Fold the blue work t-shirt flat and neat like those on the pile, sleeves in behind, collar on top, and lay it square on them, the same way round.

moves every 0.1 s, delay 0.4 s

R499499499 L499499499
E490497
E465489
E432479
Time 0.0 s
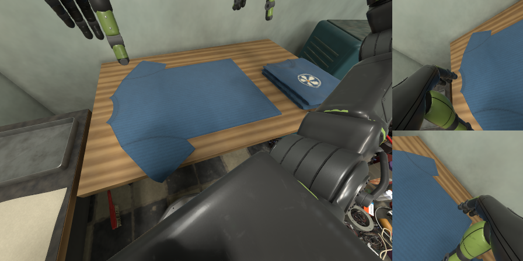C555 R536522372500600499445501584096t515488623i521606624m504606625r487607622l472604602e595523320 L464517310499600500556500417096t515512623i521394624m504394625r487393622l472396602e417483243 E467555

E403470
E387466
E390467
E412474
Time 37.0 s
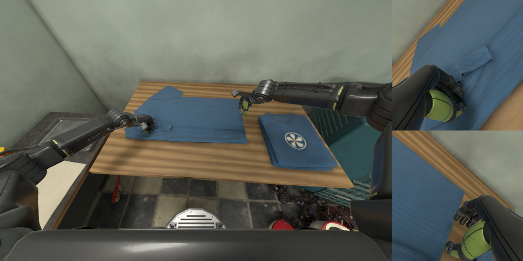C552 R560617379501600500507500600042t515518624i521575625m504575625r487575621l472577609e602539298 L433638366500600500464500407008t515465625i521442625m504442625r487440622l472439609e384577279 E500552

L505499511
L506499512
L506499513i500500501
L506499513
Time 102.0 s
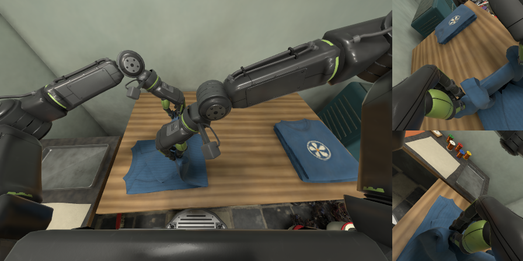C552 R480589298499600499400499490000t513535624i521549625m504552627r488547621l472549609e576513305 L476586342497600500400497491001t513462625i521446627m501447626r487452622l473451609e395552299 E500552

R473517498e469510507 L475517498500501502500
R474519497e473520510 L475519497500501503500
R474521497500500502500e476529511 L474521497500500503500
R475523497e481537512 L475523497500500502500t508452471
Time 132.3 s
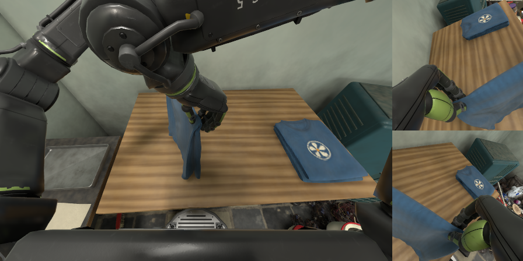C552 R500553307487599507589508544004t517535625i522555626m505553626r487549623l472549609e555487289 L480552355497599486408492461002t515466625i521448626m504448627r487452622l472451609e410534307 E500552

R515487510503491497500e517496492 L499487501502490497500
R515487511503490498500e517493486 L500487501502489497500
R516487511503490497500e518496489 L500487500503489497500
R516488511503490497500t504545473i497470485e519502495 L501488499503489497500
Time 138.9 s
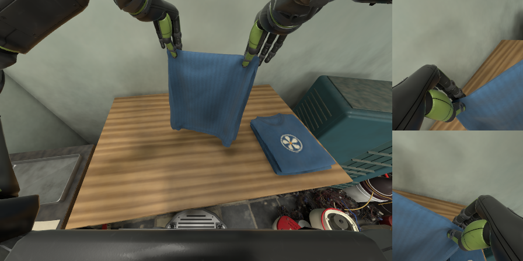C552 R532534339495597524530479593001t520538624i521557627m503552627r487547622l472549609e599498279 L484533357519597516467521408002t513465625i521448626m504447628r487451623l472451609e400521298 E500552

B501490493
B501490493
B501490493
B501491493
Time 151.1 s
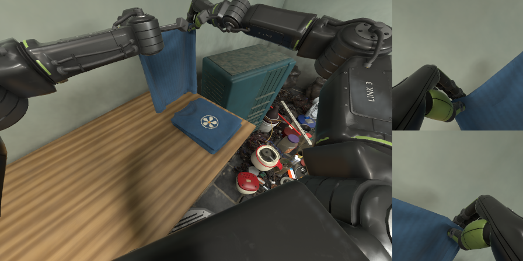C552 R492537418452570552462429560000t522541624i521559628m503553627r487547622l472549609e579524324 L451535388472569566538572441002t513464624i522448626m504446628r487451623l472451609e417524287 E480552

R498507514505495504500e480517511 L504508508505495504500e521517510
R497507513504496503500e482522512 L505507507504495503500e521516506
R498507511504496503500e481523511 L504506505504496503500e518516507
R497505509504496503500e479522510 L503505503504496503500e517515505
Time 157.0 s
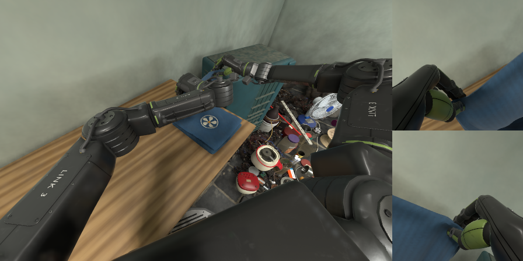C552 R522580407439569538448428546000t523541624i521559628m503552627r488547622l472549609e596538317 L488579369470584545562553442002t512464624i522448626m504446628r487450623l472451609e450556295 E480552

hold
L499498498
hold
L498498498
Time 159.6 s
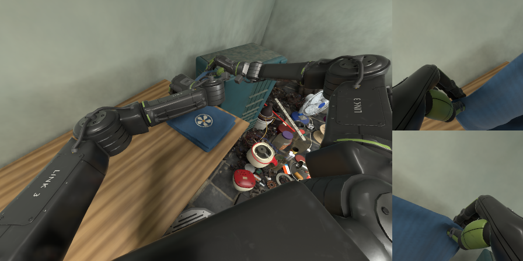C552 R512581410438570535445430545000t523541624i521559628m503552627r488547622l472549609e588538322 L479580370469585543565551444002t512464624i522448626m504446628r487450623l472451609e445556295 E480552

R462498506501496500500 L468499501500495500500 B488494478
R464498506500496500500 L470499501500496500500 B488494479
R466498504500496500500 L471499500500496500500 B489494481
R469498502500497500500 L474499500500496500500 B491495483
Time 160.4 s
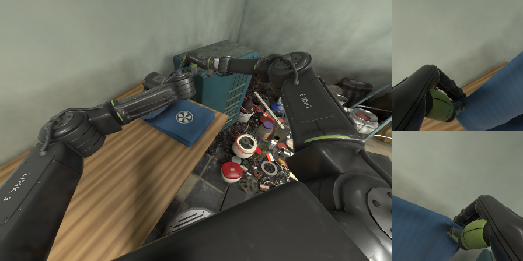C552 R480581417434570526440429537000t523541624i521559628m503552627r488547622l472549609e558541333 L453580373464585538572551453002t512464624i522448626m504446628r487450623l472451609e428556293 E480552

hold
hold
R500498498
hold
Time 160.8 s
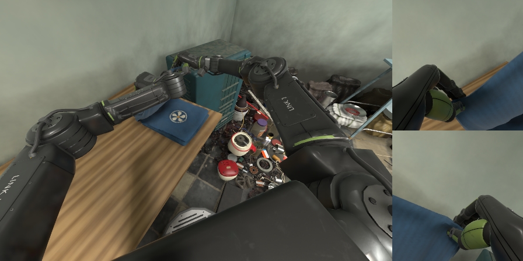C552 R471581418433570525438429535000t523541624i521559628m503552627r488547622l472549609e548545334 L445580373463585537573552456002t512464624i522448626m504446628r487450623l472451609e424556292 E480552

hold
hold
hold
L499499498
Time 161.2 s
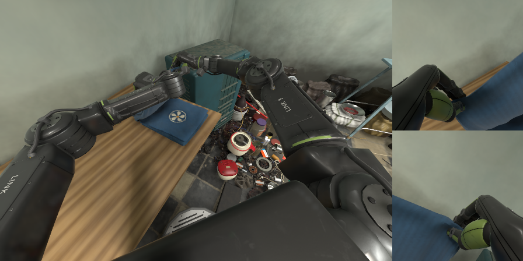C552 R470582418433570524438430535000t523541624i521559628m503552627r488547622l472549609e546545334 L445580373463585537573551456002t512464624i522448626m504446628r487450623l472451609e424555292 E480552

hold
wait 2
R503500495 L502501497
R505502494 L505503495500501500500
R508504493500501500500 L507505493
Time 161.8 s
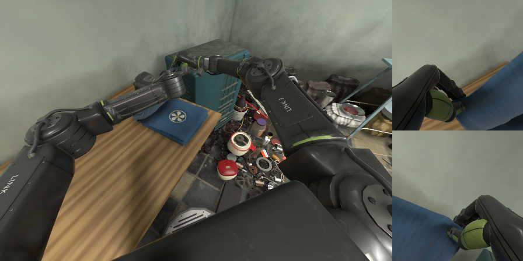C552 R470582418433570524438429535000t523541624i521559628m503552627r488547622l472549609e547545334 L445580373463585537573552456002t512464624i522448626m504446628r487450623l472451609e424555292 E480552

R508506492 L508506493500499500500
R510507492499500499500 L509507493
R511508492 L511508492500499499500
R512509491 L511510491499499499500
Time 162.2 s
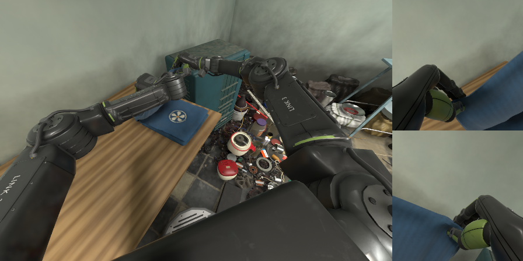C552 R472583417433570524438429535000t523541624i521559628m503552627r488547622l472549609e549545334 L446581372463585537573552455002t512464624i522448626m504446628r487450623l472451609e424556292 E480552

R512511490500500498500 L512511490499499499500
R513512490499500498500 L514512490499499499500
R514512490499500498500 L514513490499499498500
R515514489 L514513490
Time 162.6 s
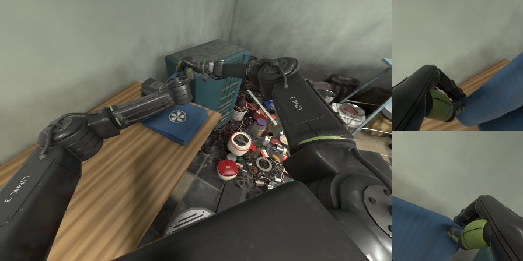C552 R476587414434571524438430536000t523541624i521559628m503552627r488547622l472549609e555544334 L451585370463585537574551456002t512464624i522448626m504446628r487450623l472451609e427559292 E480552

R515515489499500498500 L515514489
R515516489 L515515489499500498500
R515515490499500498500 L515515489e511507500
R516516490498500497500 L515516489499499497500
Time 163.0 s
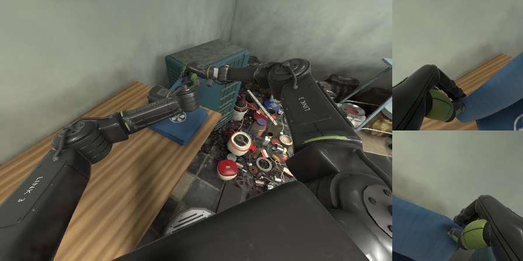C552 R482592411435573523436432536000t523541624i521559628m503552627r488547622l472549609e562545333 L457591366464586535575549456002t512464624i522448626m504446628r487450623l472451609e431562293 E480552

R515516489 L515516489499499497500
R514516490499500498500 L514516490498500497500
R513516490499500497500 L513516490498500498500
R513515491498500497500 L513516490499500498500
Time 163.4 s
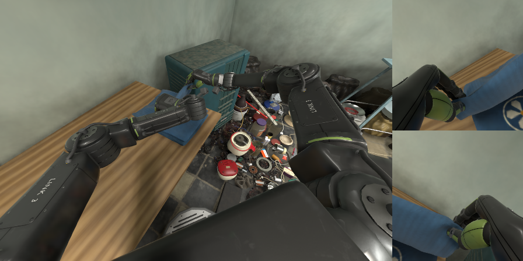C552 R489600407437575522435434538000t523541624i521559628m503552627r488547622l472549609e568547331 L464598362466587534576547456002t512464624i522448626m504446628r487450623l472451609e435567292 E480552

R512515491 L512515491499500498500
R511515492499500498500 L511515492498500497500
R510514492499500498500 L510514492
R509512493499500498500 L509513492499500498500
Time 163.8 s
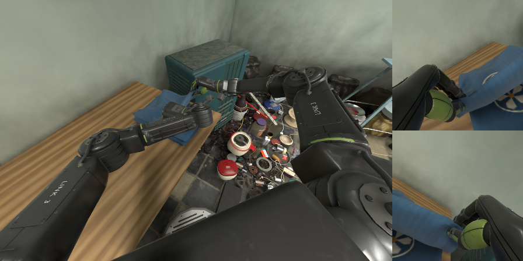C552 R495608403440578521432438539000t523541624i521559628m503552627r488547622l472549609e573548330 L470606359469589532578543455002t512464624i522448626m504446628r487450623l472451609e439571292 E480552

R509511494499500498500 L508512493499500498500
R507510494 L507510494
R506509495499500498500 L506509495499500499500
R505507496 L505508495
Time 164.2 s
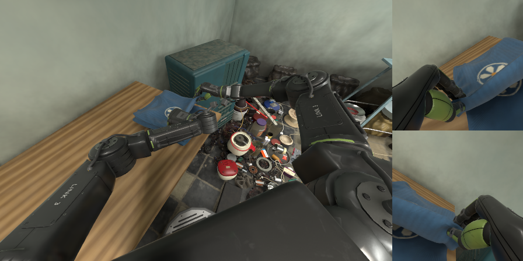C552 R501615400442579519431440540000t523541624i521559628m503552627r488547622l472549609e576551329 L475613356471591530579540455002t512464624i522448626m504446628r487450623l472451609e443575290 E480552

R504505497 L504506496500500499500e504501499
R502503497 L502502497500500499500e502498501
hold
hold
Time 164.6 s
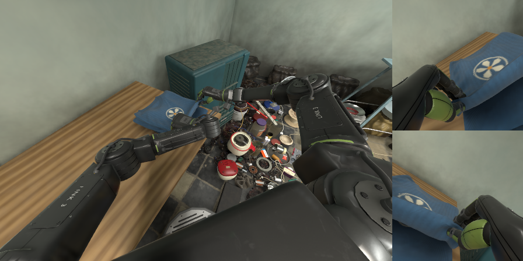C552 R504619398444581518429442541000t523541624i521559628m503552627r488547622l472549609e577552328 L478618354473592529580538454002t512464625i522448626m504446628r487450623l472451609e445578289 E480552

hold
hold
hold
hold
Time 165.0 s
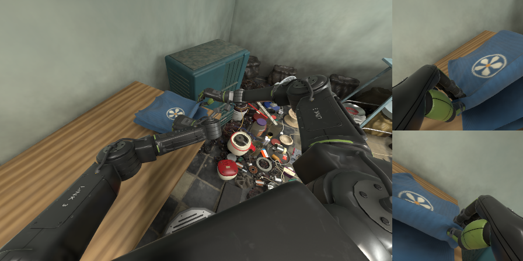C552 R505621398444581518429442541000t523541624i521559628m503552627r488547622l472549609e578553328 L479619354474592529580538454002t512464625i522448626m504446628r487450623l472451609e446578289 E480552

L500500499
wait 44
R501499498 L500499498500500499500
R503500497 L501500497
R504501497 L503501496
R505501496 L504502496499501499500
R506502496500501500500 L504502496
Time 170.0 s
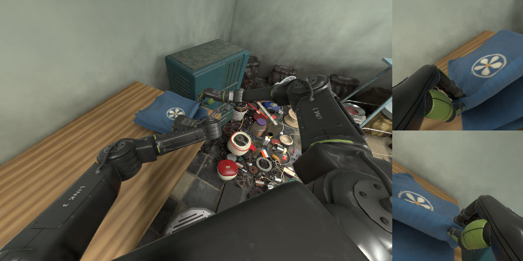C552 R505621398444581518429442541000t523541624i521559628m503552627r488547622l472549609e578553328 L479619354474592529580538454002t512464625i522448626m504446628r487450623l472451609e446579289 E480552

R506503496 L504503495500501498500
R505504496 L504504495500501498500
R505504496 L503505496
R506505496501501500500 L503505496499500499500
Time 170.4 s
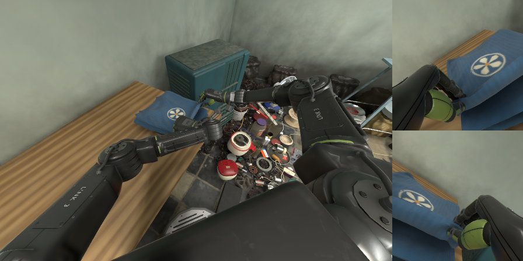C552 R506622397444581518429442541000t523541624i521559628m503552627r488547622l472549609e579553327 L481620353475592529580536453002t512464625i522448626m504446628r487450623l472451609e447579289 E480552

R506505496 L504505497499500498500
R504506496 L503505497499500498500
R503505497 L502506497499501498500
R503506497499501500500 L502506497
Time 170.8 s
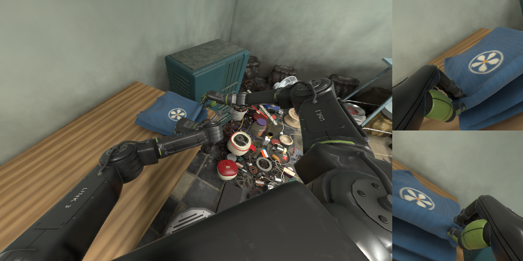C552 R509624396444581518430442541000t523541624i521559628m503552627r488547622l472549609e581555326 L483623352477593529581535452002t512465625i522448626m504446628r487450623l472451609e447581288 E480552

R502505498 L501505498499500499500
R502504498 L501504498499500499500
R501503498 L500504498
hold
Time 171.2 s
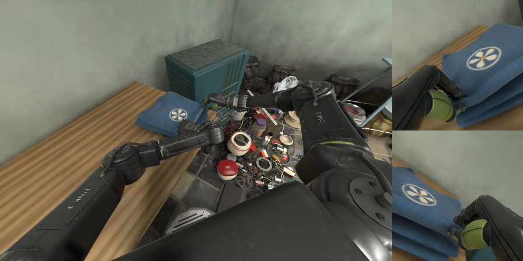C552 R511627395444581520430442541000t523541624i521559628m503552627r488547622l472549609e582557326 L484625351479594527581532451002t512465625i522448626m504446628r487450623l472451609e448582287 E480552

hold
Li496528485
hold
hold
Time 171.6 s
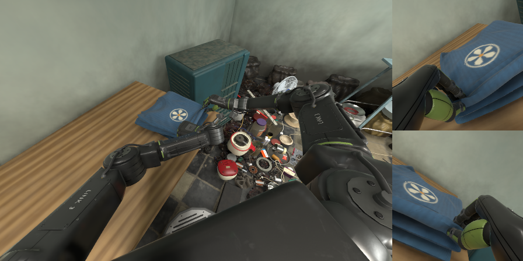C552 R512629395444581519431442542000t523541624i521558628m503552627r488547622l472549609e582558325 L485627351480594527581531451002t512465625i522449626m504446628r487450623l472451609e449583287 E480552

R500498499501500500500t499537478i497470486m502487492r500502500l500502500 Lt508457476i497525487m501515491r501500499l500499500
Rt496517491i499489495m501499496r499511501l499507501 L500500499t505477490i499508496m500502496r500492500l498492501
R500497499t493492500i499505498m499513500r500516500l499518501 L500499498t503502498i500489499m500487499r500485500l499482501
R500496499t491483501i500512499m496518501r500517500l500520500 L499498498t503511500i500482499m502486499r500483499l500482500
R500495499t491481501i500512498m497515499l501514499 L499497498t503515501i499481499m502485499r501485499l502485499
R499495498t495484500m499508498r500509500l501507499 L499495499t501514501i499486499m501491499
R499495498500500501500t499495500i500503499m500501498l501504500 Lt500505500i500496500m500497499r500496500l501496500
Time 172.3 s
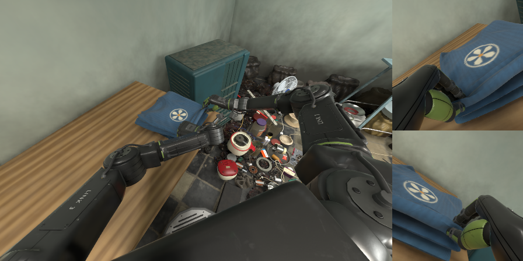C552 R512629395444580520431441542001t524540624i522559628m508554627r487550622l472551609e582558325 L485627351480594527581531450003t512465625i521448626m502446627r487448623l472449609e449583287 E480552

Rt501500500i500499500 L500496499t499500500i500502500
R501498498 L502497498500500499500t500498500m500501500l500499500
R503498496t501502500 L504498497t500492499i499500500r500503500l500502500
R505498495 L505499496499500499500t501485497i500503499m500502499l500503500
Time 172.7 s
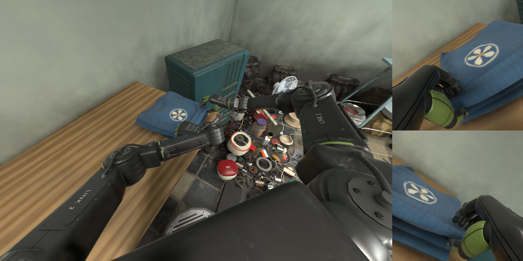C552 R512628395444581520431441542033t514523624i521571625m503571626r487567622l472570609e583558325 L485626351480594526581531450033t515477624i521428625m504429625r488430622l472429609e449583287 E480552

R505498495 L506499496499501499500t500501500i500500501m500501500r501500500l500499500
R505498495500500499500 L506498496499501498500r500498500l500498500
R506498494 L507498495499501498500i500499501m500499501r500498500
R507498494 L507498495499501498500
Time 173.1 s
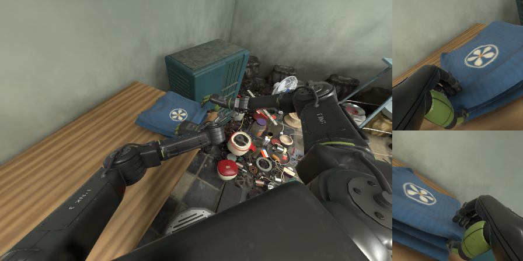C552 R513627394443580520431441542032t515523624i521570625m504570625r487570622l473573610e584557325 L486626350481595526581530450031t515476624i521430625m504430625r487429622l472428609e449582287 E480552

R507498494 L507498495499501498500
R507497494 L507497494499501498500
R508497494 L506497494499501498500
R508497494500500499500 L505497494499501498500
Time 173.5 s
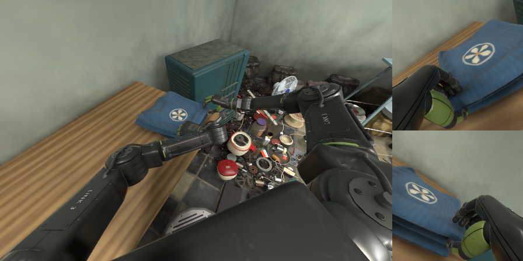C552 R515627393444581520431442542032t515524624i521570625m504570625r487570622l473573610e586556323 L489626349483595525582527449030t515475624i521430626m504430625r487429622l472428609e450583287 E480552

R507497494 L504497494498501497500m500501500
R507495495 L503496494498503497500
R507493496499501500500e504493498 L502493495498504497500e494496502
R506487496 L501487495498505497500e491492504
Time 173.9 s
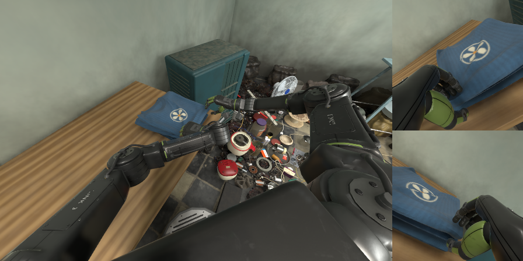C552 R519627391444580520431441542032t515524624i521570625m504570625r487570622l473573610e589556322 L492625347487596523581524447032t515476624i521430626m504429625r487429622l472428609e451583287 E480552

R505481496500502500500 L500482494498506496500e487488506
R506479496 L497481494498507497500e484484508
R506478496500502500500 L496480493498508497500e482481509
R506479496500503500500 L494481492498508498500e481480508
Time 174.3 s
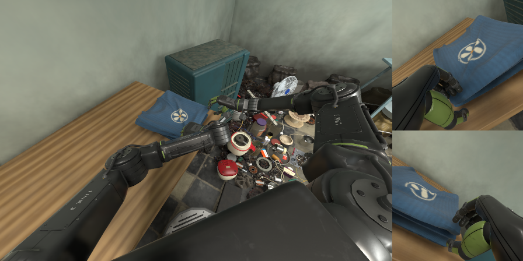C552 R522626389445581520430442543032t515524624i521570625m504570625r487570622l473573610e592553320 L494624345491597521580519443032t515477624i521430626m504429626r487429622l472428609e449583287 E480552

R505479497500503500500 L491481492498508498500e479479506
R505479497500502500500 L488482492498508499500e477478505
R505479497500502500500 L486483491499508499500e476477504
R504481497500503500500 L486484490499507499500e477478502
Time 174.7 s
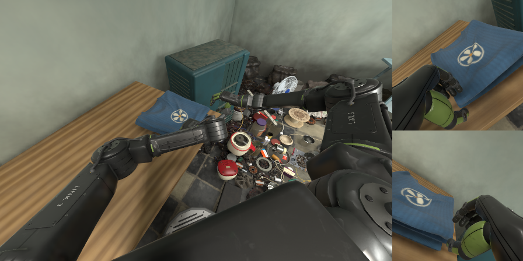C552 R525618388445581521432442545032t515524624i521570625m504570625r487570622l473573610e597548317 L494616343498598519575514435031t515477624i521430626m504430625r487429622l472428609e442577290 E480552

R504481497 L486484491499506499500e478481500
R503483497500502500500 L486486492499506499500e480482499
R503485498 L487487492499505499500e482480499
R502487498500501500500 L489488493499504499500
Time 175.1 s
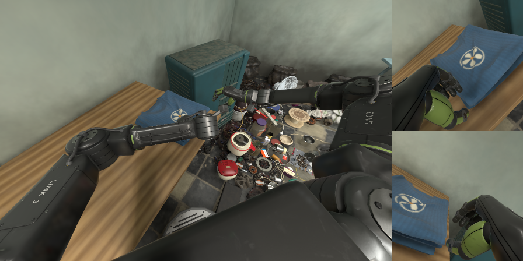C552 R527609387446581523434442548032t515524624i521570625m504570625r487570622l473573610e602544313 L490609339502599516566511426031t515477624i521430626m504430625r487429622l472428609e432567292 E480552

R502489498 L490491494499503500500
R501493498 L494495496500502500500
hold
hold
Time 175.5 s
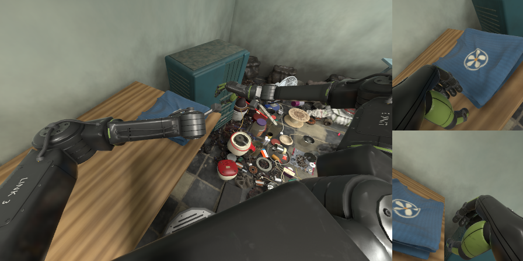C552 R529603387447581525435442550032t515524624i521570625m504570625r487570622l473573610e605541309 L484603336505599515560509420031t515477624i521430626m504430625r487429622l472428609e422559292 E480552

hold
hold
R500497498501501500500t500488500i500513500m500512500r500512500l500512500 L495497496500503500500t500512500i500488500m500488500r500488500l500488500
R500496498t500476500i500525500m500521501r500523500l499523497 L491495493500506501500t500524500i500476499m500480500r500481501l500478498
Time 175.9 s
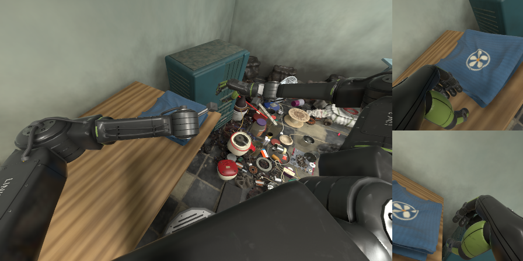C552 R530600387447581525435442550032t515524624i521570625m504570625r487570622l473573610e606540308 L482601335505599514557509419031t515477624i521430626m504430625r487429622l472428609e419557291 E480552

R501495497501501501500t500468499i500533499m500530501r501530501l498529493 L487494491500508501500t500531500i500470500m500470501r500467500l500472493
R502494496502501502500t500474499m500526500r500524499l500519493 L485494490499509501500t500526499i500477499m500474500
R503494496502501502500r500515499l500510495 L483493489499510501500i500489499m500482499r500484499l500490495
R503494497502501502500i500503499 L481492488500512501500i500495499r500494499l499494497
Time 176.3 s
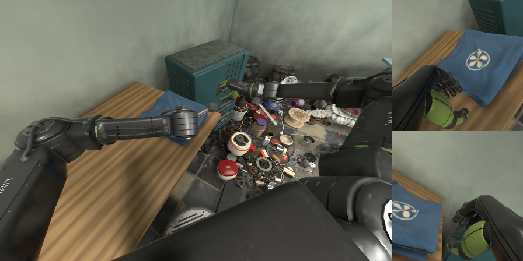C552 R530600387447581526436442550035t515522624i521572625m504572625r487572622l473575610e606540308 L481601334506599514556508418035t515478624i521428626m504428626r487427622l472425610e417557290 E480552

R503493497502502502500l500502499 L479492487500513501500e469490483
R503493496502502502500 L477492486500514501500
R503492495503501502500 L475492486499516502500
R504492495503501503500 L474492486499517502500
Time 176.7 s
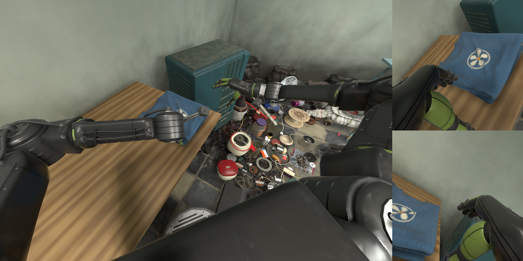C552 R531598386446579528438440550096t515489623i521605625m504604626r487604622l472603603e608541306 L476599331506599512545509411096t515510623i521397625m504396626r487395622l473400605e408555287 E480552

R504492495503502503500 L473493486499517502500
R505492495503502503500 L471495486499517502500
R504491496503502503500 L471497487500518501500
R504491496503502503500 L470498487500519501500e470495455
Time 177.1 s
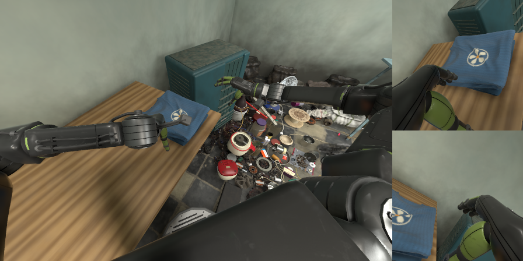C552 R533595385444576532441436549096t515488623i521605624m504606626r487606622l471605602e611542303 L466596325506599511524509403096t515512623i521396625m504393625r487393622l472396602e394551277 E480552

R504492495502502503500 L470499487500519502500e475494456
R505492495502502503500 L470499488501519502500e479495456
R504492495503502503500 L471500489500518501500
R504492496503502503500 L471500490500517501500
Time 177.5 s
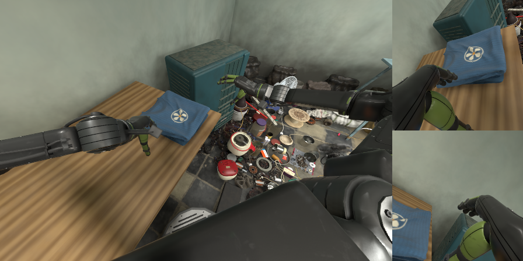C552 R535592384442572537445431548096t515488623i521605624m504606626r487606622l472605602e614544299 L454594320506599508498509400096t515512623i521396625m504393625r487393622l472396602e379549261 E480552

R503492496503501503500 L472500491500517501500
R503493496502501502500 L473500492500516501500
R503493496502501502500 L476500494500515501500
R503493497502501502500 L478500494501514501500
